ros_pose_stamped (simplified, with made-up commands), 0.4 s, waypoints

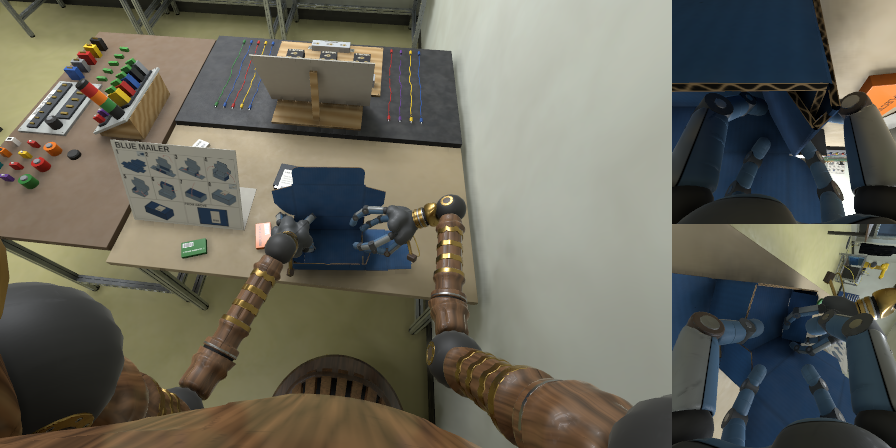R 578 4 124, -16 83 -53, 47 54 70, 81, tips 0 -49 178, 52 0 179, 0 51 179, -52 0 179. L 604 226 52, 63 5 -78, -62 63 -46, 65, tips 0 42 179, 42 0 179, 0 -42 179, -43 0 179. Base. Camera 100 11 1019, 49 8 -87, 16 -99 0
right_pose: {position: {x: 0.5775, y: 0.0036, z: 0.1236}, orientation: {x: -0.175, y: -0.856, z: -0.449, w: 0.188}}
right_gripper: {position: 0.0812}
right_thumb: {thumb_x: 0.0000, thumb_y: -0.0494, thumb_z: 0.1783}
right_index: {index_x: 0.0517, index_y: 0.0002, index_z: 0.1789}
right_middle: {middle_x: 0.0001, middle_y: 0.0514, middle_z: 0.1789}
right_ring: {ring_x: -0.0518, ring_y: 0.0001, ring_z: 0.1791}
left_pose: {position: {x: 0.6037, y: 0.2263, z: 0.0522}, orientation: {x: -0.412, y: 0.848, z: -0.119, w: 0.311}}
left_gripper: {position: 0.0648}
left_thumb: {thumb_x: 0.0000, thumb_y: 0.0421, thumb_z: 0.1787}
left_index: {index_x: 0.0424, index_y: 0.0003, index_z: 0.1788}
left_middle: {middle_x: 0.0000, middle_y: -0.0423, middle_z: 0.1786}
left_ring: {ring_x: -0.0428, ring_y: -0.0002, ring_z: 0.1789}
base: {forward: 0.0000, left: 0.0000, turn_left: 0.000}

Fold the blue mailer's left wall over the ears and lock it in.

right_pose: {position: {x: 0.5824, y: 0.0106, z: 0.1173}, orientation: {x: -0.175, y: -0.856, z: -0.451, w: 0.182}}
right_gripper: {position: 0.0847}
right_thumb: {thumb_x: 0.0000, thumb_y: -0.0527, thumb_z: 0.1790}
right_index: {index_x: 0.0514, index_y: 0.0002, index_z: 0.1788}
right_middle: {middle_x: 0.0001, middle_y: 0.0515, middle_z: 0.1789}
right_ring: {ring_x: -0.0514, ring_y: 0.0002, ring_z: 0.1790}
left_pose: {position: {x: 0.5993, y: 0.2259, z: 0.0515}, orientation: {x: -0.406, y: 0.852, z: -0.116, w: 0.311}}
left_gripper: {position: 0.0650}
left_thumb: {thumb_x: 0.0000, thumb_y: 0.0422, thumb_z: 0.1787}
left_index: {index_x: 0.0414, index_y: 0.0003, index_z: 0.1788}
left_middle: {middle_x: 0.0000, middle_y: -0.0424, middle_z: 0.1786}
left_ring: {ring_x: -0.0421, ring_y: -0.0006, ring_z: 0.1787}
base: {forward: 0.0000, left: 0.0002, turn_left: 0.000}
